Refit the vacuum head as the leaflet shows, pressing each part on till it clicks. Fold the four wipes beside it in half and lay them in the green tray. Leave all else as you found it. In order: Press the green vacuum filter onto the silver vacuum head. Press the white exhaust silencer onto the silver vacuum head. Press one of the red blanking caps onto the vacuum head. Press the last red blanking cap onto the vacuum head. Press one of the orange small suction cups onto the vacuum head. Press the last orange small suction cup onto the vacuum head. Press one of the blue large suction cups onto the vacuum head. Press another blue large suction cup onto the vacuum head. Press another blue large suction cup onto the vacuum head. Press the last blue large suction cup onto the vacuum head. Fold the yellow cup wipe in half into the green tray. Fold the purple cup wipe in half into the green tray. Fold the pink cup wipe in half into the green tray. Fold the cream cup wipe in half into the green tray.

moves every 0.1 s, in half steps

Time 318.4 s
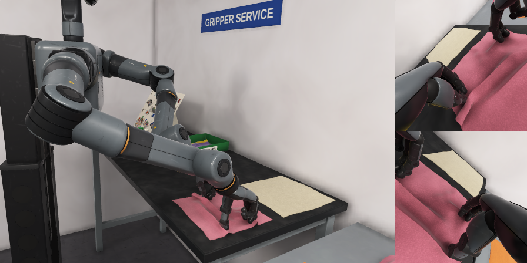C513 R532608437502600501583498555061t517508623i527586624m506585624r487541566e438525386 L511607478500600500404500473000t517455623i525440625m506444625r487460566e467519551

Rm500506500 L502494500i500505500m500505500
Rm500507501 Li499506500m500505500
Ri501507500 Li499506500m500506500
L500500500i499507499m500506499
R500500500500500500500i501507501m500507501 Li499508498
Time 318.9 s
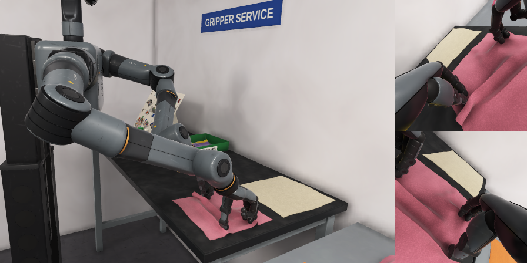C513 R532608437502600501583498555062t517507623i527586624m506586624r487541566e438525386 L511606478500600500404500473000t516457625i524446625m506449626r487460566e467518552

Rm500507501 Lt502488496i499507497m500507496
Rt499487498i501507500m500507501 Lt504474490i499513495m500512493r500500497
Rt499490499m500507501 Lt506463481i499518491m500517489
Rt500492498 Lt506463481i498519491m500517489r500500497
Rt500506502i500499500m500496500 Lr500500497
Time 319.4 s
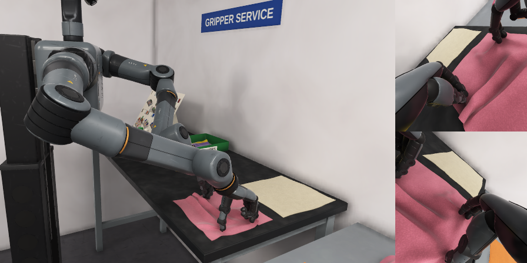C513 R532607437502600501583497555079t517497621i528592625m506593625r487541566e438525386 L511606478500600500404500473000t516454624i524447625m506451625r487459563e467518552

Rt501525502i499489500m500485498r500500498 Lr500500497
Rt502538499i499481499m500479496r500500497 Lt500505500i500501500m500497500r500500497
Rt502538496i499483499m500482496 Lr500500501
Rt502529493i499484498m500485497r500500497 Li500500499r500500503
Rt499486502i500503501m500505503r500500503 Lt501488496i499506498m500506498r500500502
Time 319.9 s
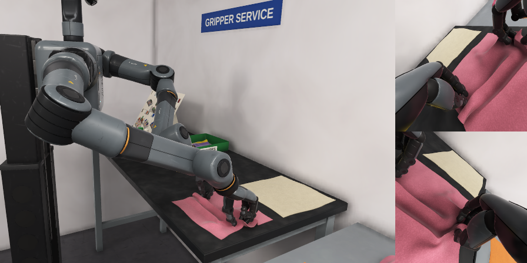C513 R532608437502600501583498555012t519539619i526569623m506567621r487541563e438525386 L511606478500600500404500473000t516458624i524447625m506449625r487460563e467518552

R500498500t498473504i501513501m500515503 L500494500t501497499i500497500m500497501r500500501
R500496500t498470504i502518501m500519503 L500490500t500521502i501484502m500483502r500500502
Rt499481500i501511500 L500492500t500536501i503465501m500462502r500500504
Rm500505500 Lt501533501i503472500m500470500
Rt500497500 Lt501524498i502482498m500481498
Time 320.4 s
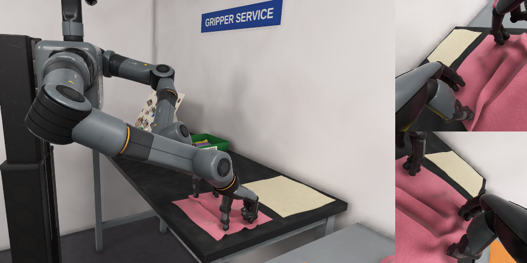C513 R532607437502600501583498555065t516506623i527587625m506587625r487541567e438525386 L511605478500600500404500473056t517489625i527416626m506416626r487460567e467518552

Li501491498m500490497
Lm500494499
hold
hold
R500496500 L500496500
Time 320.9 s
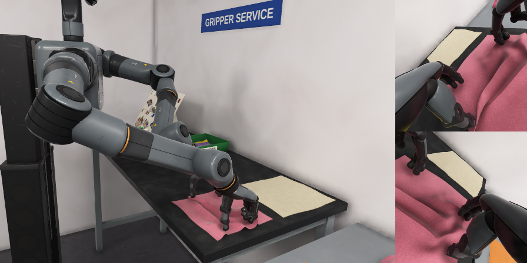C513 R532607437502600501583498555064t516506624i527587625m506587625r487541567e438525386 L511605478500600500404500473071t517497624i528410625m506409625r487460567e467518552

R500490500 L502494500
R500484500 L504488502
R500484502 L506482503500500498500
R502484504 L506480503
R505486507 L506480503500500498500
